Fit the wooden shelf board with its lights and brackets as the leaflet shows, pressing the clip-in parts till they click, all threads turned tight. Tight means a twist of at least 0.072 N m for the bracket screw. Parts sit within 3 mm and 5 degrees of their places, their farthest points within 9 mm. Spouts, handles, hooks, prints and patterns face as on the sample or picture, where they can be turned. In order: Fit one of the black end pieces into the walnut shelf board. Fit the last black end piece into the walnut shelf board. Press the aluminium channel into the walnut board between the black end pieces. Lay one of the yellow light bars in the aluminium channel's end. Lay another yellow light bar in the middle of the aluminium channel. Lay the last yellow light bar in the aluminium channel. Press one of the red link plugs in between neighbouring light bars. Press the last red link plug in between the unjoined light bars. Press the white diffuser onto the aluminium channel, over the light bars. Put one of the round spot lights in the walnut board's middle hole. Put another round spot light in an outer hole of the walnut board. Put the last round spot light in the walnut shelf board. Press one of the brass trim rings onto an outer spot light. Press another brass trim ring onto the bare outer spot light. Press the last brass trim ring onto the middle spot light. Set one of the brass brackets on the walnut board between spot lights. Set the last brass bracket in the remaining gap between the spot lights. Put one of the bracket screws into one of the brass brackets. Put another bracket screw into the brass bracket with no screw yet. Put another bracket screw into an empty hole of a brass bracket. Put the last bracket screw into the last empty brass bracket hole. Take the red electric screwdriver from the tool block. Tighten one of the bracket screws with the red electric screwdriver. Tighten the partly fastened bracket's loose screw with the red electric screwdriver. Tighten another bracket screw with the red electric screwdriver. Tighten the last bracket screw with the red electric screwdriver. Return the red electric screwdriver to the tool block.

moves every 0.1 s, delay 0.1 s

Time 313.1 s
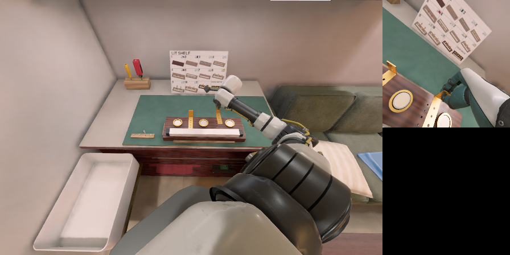C552 R539644398500600491502509600000t513539624i522551626m505552625r490543556l478541551e581599308 E462552

R499515499
R499507500
hold
hold
hold
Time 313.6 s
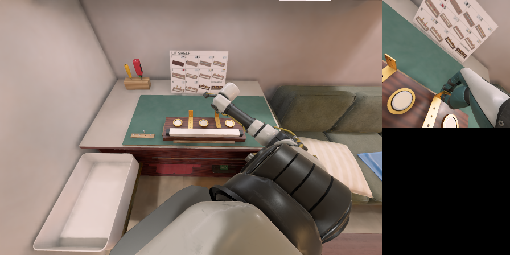C552 R539650398500600491502509600000t513539624i522551626m505552625r490543556l478541551e578603307 E462552

hold
hold
hold
R500499499503501501500
R500501499508503502500
R499503499511504503500
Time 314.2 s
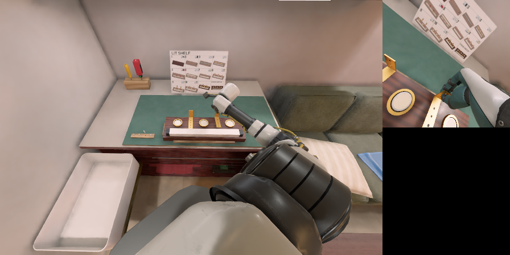C552 R539650399499600495503505600000t513539624i522551626m505552625r490543556l478541551e580603305 E462552

R499504499
R499504499
R499504499501500500500
R499503499t501522490i499488495m501491495
R499502499
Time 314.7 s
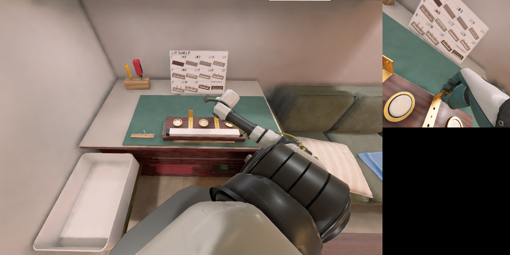C552 R539652399497600502505498600000t513539624i522551626m505552625r490543556l478541551e580604303 E462552

hold
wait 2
Rt501513495i498494497m499495497
Rt500502500i500499500m500499500
Rt500498500i500502500m500502500
Rt499497500i500503500m500503500
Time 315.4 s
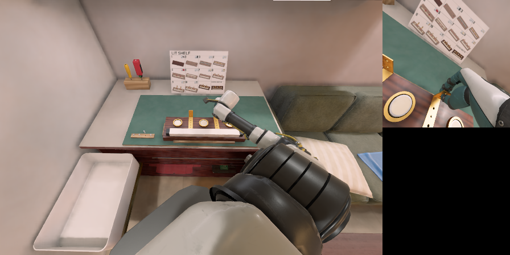C552 R539653399497600502505498600000t514538624i524552626m508553625r490543556l478541551e580605303 E462552

Rt500494499i500509499m500508499r500499501l500499501
Rt500493500i500511499m499507500r500499502l500499504
Rt501496500i500512499r500498506l500499503
Rt501500501i500504500r500499504l501499506
R499496500i500499500l501499504
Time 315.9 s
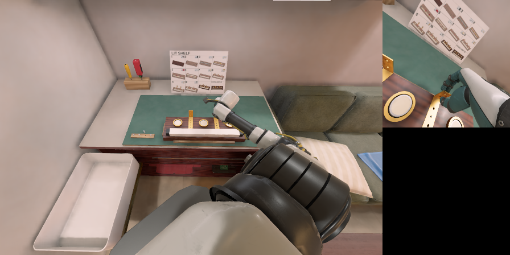C552 R539653399497600502505498600016t514531624i524563625m507561625r490541560l478540554e580605303 E462552

R499491500r500500502l501499504
R499485500l500500502
R499480499499500499500r500500502
R499479499498500498500r500500502l500500501
R499481499498500497500r500500502
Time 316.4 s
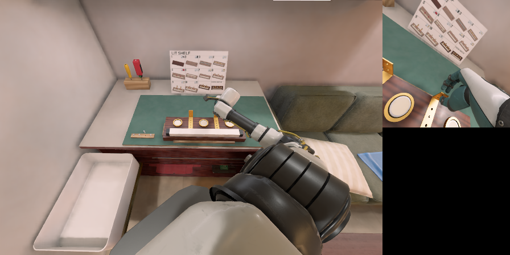C552 R539648399497600501505499600014t515532625i524561625m507561625r490541563l478539559e582601305 E462552

R499486500r500500502
Rr500500502
R499496499
hold
hold
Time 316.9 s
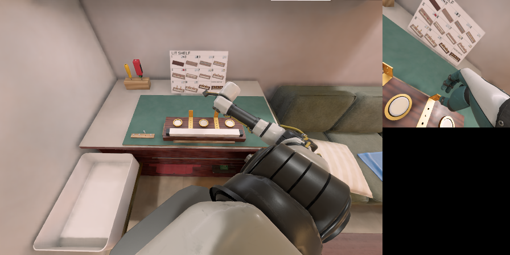C552 R539643399500600500505500600014t515532625i524561625m507561625r490541566l478539560e583599306 E462552

hold
Rt500497500i500505501m499498499
Rt500485502i499518503m498488489
Rt500470502i497532502m499482471
Rt500462499i494536498m500486461
Rt501470496i495526495m501496464
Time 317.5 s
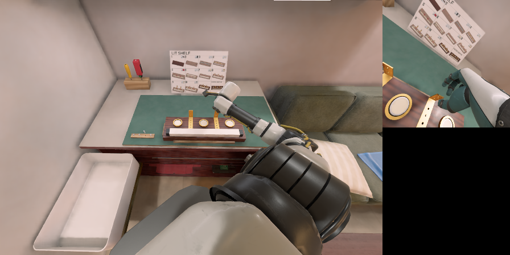C552 R539643399500600500505500600041t515510627i522587629m505545603r490541566l478539560e583599306 E462552

Ri494513496m501501480
Rt500494498m501500492
Rm500500497
Rt500503501i500496501
R492493498500497500500t500514501i500488502
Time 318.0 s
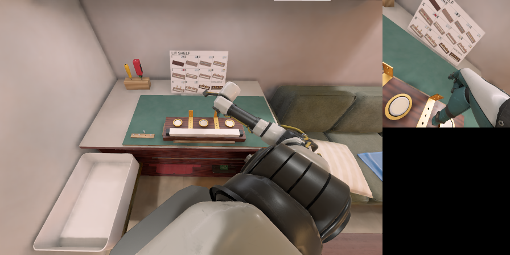C552 R539643399500600500505500600071t515488623i515606624m506543575r490541566l478539560e583599306 E462552

R482486496500494500500t500516501i500488501
R465485492500487500500i500487500
R449490489500482499500t500510500i500488500
R438496486500478500500t500514500i500487500
R435498486500477500500t500514500i500487500
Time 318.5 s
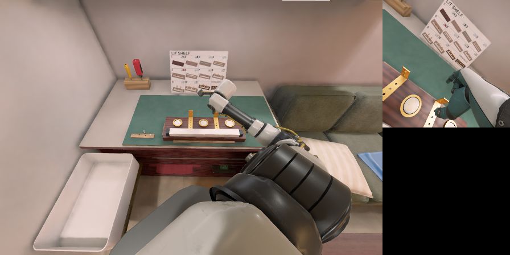C552 R528640396500600500491500600045t515506624i515587625m506544574r490541566l478539560e577604307 E462552

R436499486500476500500t500511500i500488500
R437499486500476500500t500509500i500488500
R437499485500476500500t500508500i500488500
R437498485500477500500t500509500i500495500
R436498486500477500500t500504500i500495500
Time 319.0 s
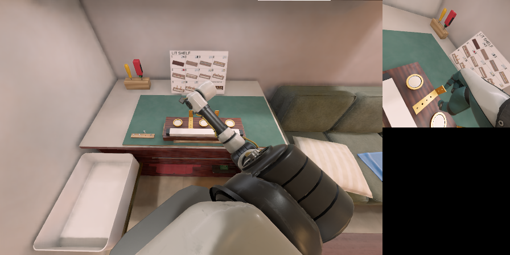C552 R495639389500600500450500587015t515525625i515566626m506544574r490541566l478539560e543621305 E462552

R436498486500477500500t500504500
R437498485500476500500t500504499i500494499
R438498485500476500500t500502500i500499500
R438499485500477500500
R437499485500477501500
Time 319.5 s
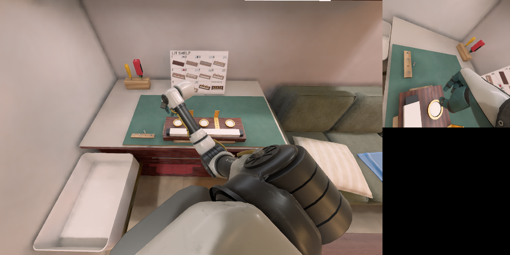C552 R468639383501600499423501564007t515531624i516561625m506544574r490541566l478539560e521621304 E462552

R437498485501477501500
R438499485501477501500
R441509486500478500500
R449523487500481500500
R465535491500487500500
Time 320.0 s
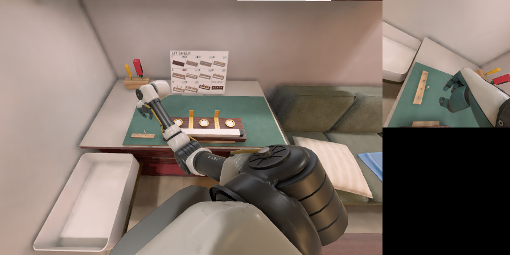C552 R435642376501600499404501527008t515530625i516563626m506544574r490541566l478539560e495611305 E462552

R483541494501493501500
R496537498
R500528498
R501514499500501500500
hold
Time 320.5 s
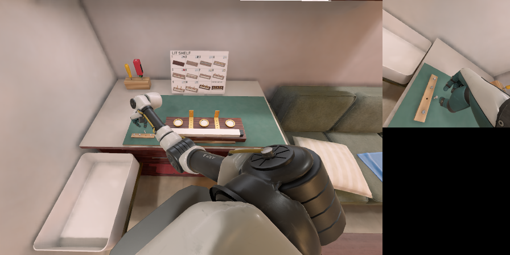C552 R428659374500600500402500518008t515530625i516563626m506544574r490541566l478539560e493610305 E462552

R500499499
hold
hold
R500498499
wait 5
R500506499
R501513499
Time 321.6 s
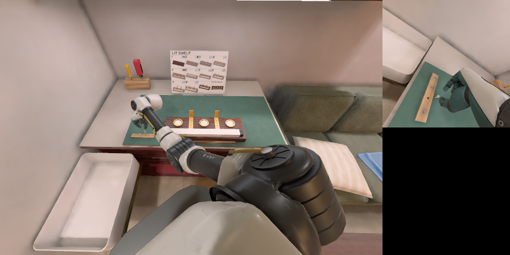C552 R428660375500600500402500519008t515530625i516563626m506544574r490541566l478539560e493610305 E462552

R501518498
R501517499
R500513499
R500508499
hold
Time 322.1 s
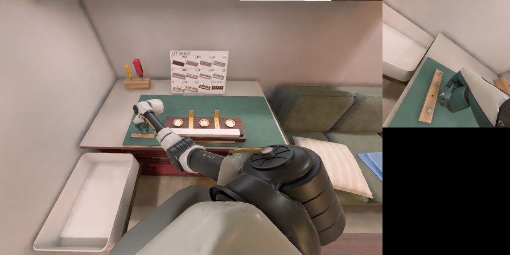C552 R429667375500600500402500519008t515530625i516563626m506544574r490541566l478539560e494609305 E462552

R500500498501500500500
hold
hold
hold
Rt500506500i500495500
hold
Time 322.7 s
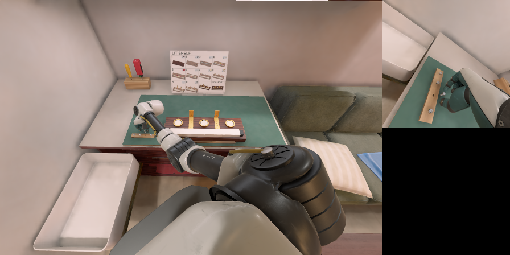C552 R429668375500600500402500519007t515531625i516562626m506544574r490541566l478539560e494610305 E462552

Rt500506500i501494500
Rt500505500i501494500
hold
Rt500502499i500498499r500500499l501500499
Rm500500499
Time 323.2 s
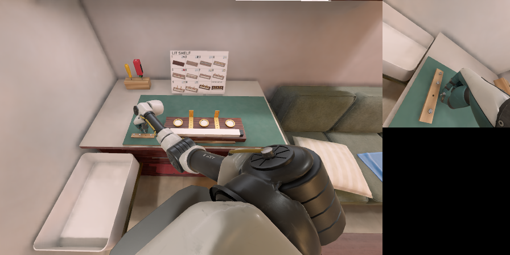C552 R429668375500600500402500519000t515536625i516557626m506544574r490541566l479539560e494610305 E462552

Rm500500498r500500498
R500498499l500500499
hold
hold
R500484499
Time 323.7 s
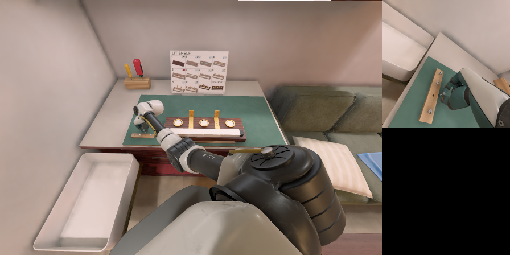C552 R429668375500600500402500519000t515536625i516557626m506544572r490540564l479539558e494610305 E462552

R503470499500501500500
R513456499500507500500
R527455500500514500500
R544466501500523500500
R556482502500530500500
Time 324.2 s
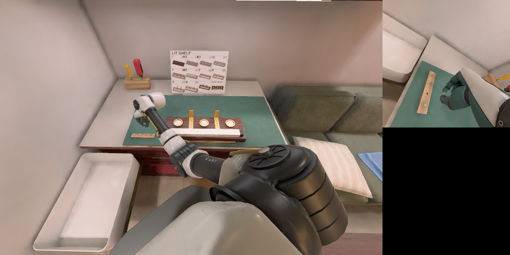C552 R435653375500600501405500530000t515536625i516557626m506544572r490540564l479539558e497614302 E462552

R562495502499533500500
R562498503500534500500
R560499503500533500500
R561500503500533500500
R561499503500533500500
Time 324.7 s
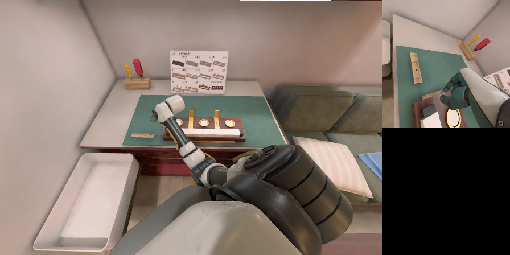C552 R464651377499600500434499575000t515536625i516557626m506544572r490540564l479539558e514625293 E462552

R561499503500534499500
R561499503499534499500
R561499503499534499500
R560499503500533500500
R560499503500533500500
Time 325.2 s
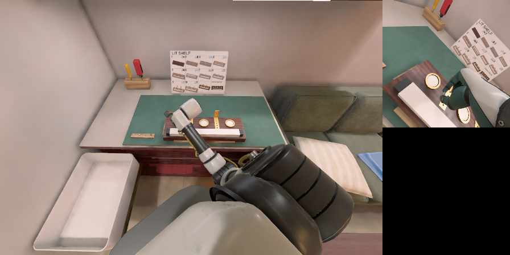C552 R496651379499600500489500599000t515536625i516557626m506544572r490540564l479539558e538629290 E462552

R561499503500533500500
R561499503500534499500
R560499503500534499500
R559499503500533499500
R554502503500530500500
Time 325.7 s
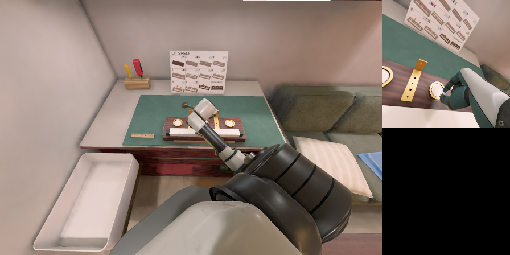C552 R523651381499600500538500592000t515536625i516557626m506544572r490540564l479539558e554625292 E462552

R547505503500526500500
R531510501500517500500
R516512500499509499500
R504509499500504500500
R500503500500501500500
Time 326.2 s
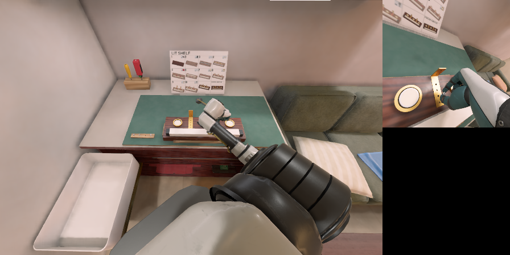C552 R539656382499600500565500576000t515536625i516557626m506544572r490540564l479539558e566619294 E462552

hold
hold
R499499499
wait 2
R498499500
hold
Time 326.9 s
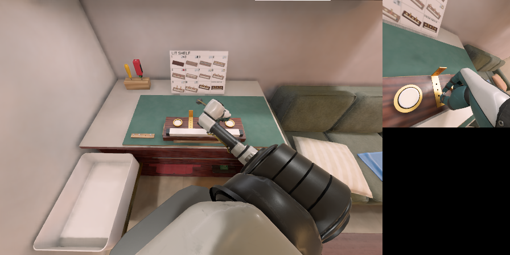C552 R539656382499600500565500576000t515536625i516557626m506544572r490540564l479539558e566619294 E462552

hold
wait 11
R499500499
R499501499500501499500
R499503499
R499502499
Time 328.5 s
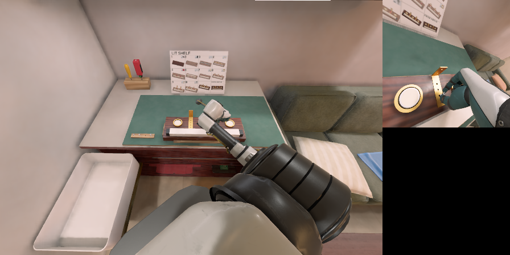C552 R539657382500600500566500575000t515536625i516557626m506544572r490540564l479539558e564620294 E462552

R499502499
R500501499
R500501500
R499501500
hold
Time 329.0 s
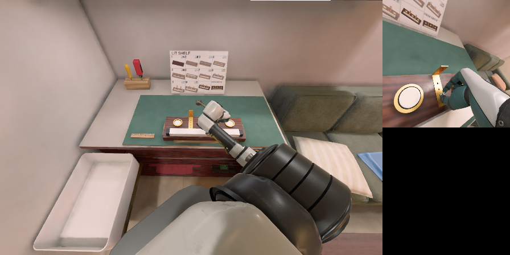C552 R539658382500600500566500575000t515536625i516557626m506544572r490540564l479539558e564620294 E462552

hold
hold
R500499499
hold
R499500499
hold
